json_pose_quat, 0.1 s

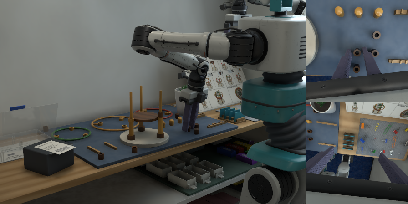R 435 -220 304, 0 0 -100, 0 -100 0, 128. L 385 119 30, 17 3 -99, 18 -98 0, 32. Base. Camera -804 1261 552, 75 -61 -25, -63 -78 0
{"right": {"position": [0.435, -0.220, 0.304], "rotation": [0.000, -1.000, 0.000, 0.000], "gripper": 0.128}, "left": {"position": [0.385, 0.119, 0.030], "rotation": [0.008, -0.992, -0.091, -0.085], "gripper": 0.032}, "base": [0.000, 0.000, 0.000]}

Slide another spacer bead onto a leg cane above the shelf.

{"left": {"gripper": 0.000}}
